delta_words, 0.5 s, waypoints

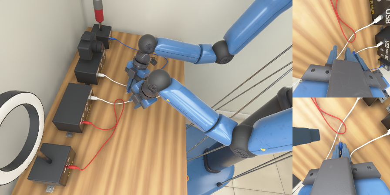R 4 674 492, -24 93 -28, -77 -1 64, 11. L 24 652 403, -30 93 19, -60 -34 72, 28. Base. Camera 731, 9 83 55, 99 -11 0

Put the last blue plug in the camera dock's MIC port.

R left 32 up 21 away 72 cw 25 close 10 L right 0 B500500500
